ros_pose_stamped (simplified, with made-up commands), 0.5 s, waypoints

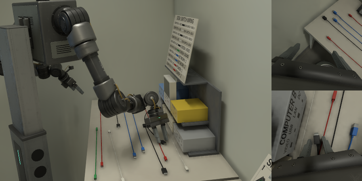R 395 -425 820, -4 -42 -91, -100 10 0, 35. L 333 320 929, 62 0 -79, 0 -100 0, 110. Base. Camera -509 -1403 1486, 58 76 -29, 78 -62 -5
right_pose: {position: {x: 0.3952, y: -0.4255, z: 0.8197}, orientation: {x: 0.655, y: -0.724, z: 0.145, w: 0.161}}
right_gripper: {position: 0.0348}
left_pose: {position: {x: 0.3332, y: 0.3202, z: 0.9287}, orientation: {x: 0.945, y: -0.001, z: 0.326, w: 0.002}}
left_gripper: {position: 0.1100}
base: {forward: 0.0000, left: 0.0000, turn_left: 0.000}

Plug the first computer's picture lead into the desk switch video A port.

right_pose: {position: {x: 0.3954, y: -0.4253, z: 0.8194}, orientation: {x: 0.659, y: -0.721, z: 0.146, w: 0.160}}
right_gripper: {position: 0.0021}
left_pose: {position: {x: 0.3331, y: 0.3200, z: 0.9288}, orientation: {x: 0.945, y: -0.001, z: 0.326, w: 0.002}}
base: {forward: -0.0001, left: 0.0000, turn_left: 0.000}
